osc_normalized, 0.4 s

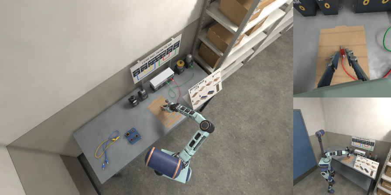R 536 260 926, 16 49 -86, 95 -31 0, 29. Base. Camera -80 149 2737, 35 16 -92, 30 -95 -6

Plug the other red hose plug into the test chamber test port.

[0.002, 0.022, -0.108, 0.000, 0.000, 0.000, 0.58, 0.000, 0.000, 0.000]
